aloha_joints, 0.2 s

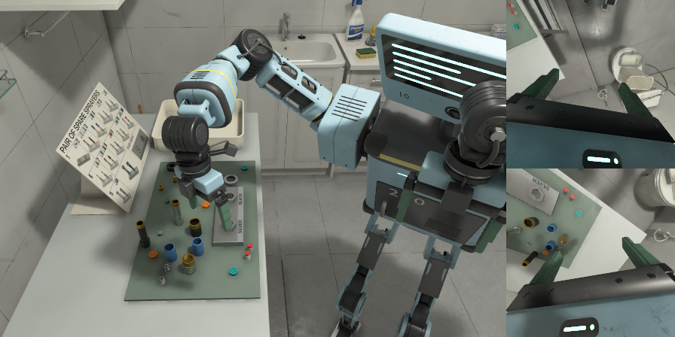R joints 5 131 17 92 138 -78 25, 477 -413 286, -1 18 -98, 24 95 17, 110. L joints 150 10 -75 76 119 -115 76, 431 23 450, 0 0 -100, 0 100 0, 110. Torso joints 399. Base. Camera 931 -19 912, -65 -40 -64, -52 85 0
[2.614, 0.175, -1.316, 1.323, 2.073, -2.008, 1.335, 1.00, 0.094, 2.287, 0.298, 1.614, 2.411, -1.364, 0.440, 1.00, 0.399, 0.000, 0.000, 0.000]

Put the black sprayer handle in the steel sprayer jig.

[2.616, 0.175, -1.315, 1.322, 2.074, -2.010, 1.335, 1.00, 0.007, 2.260, 0.178, 1.446, 2.410, -1.305, 0.321, 1.00, 0.398, 0.000, 0.000, 0.000]
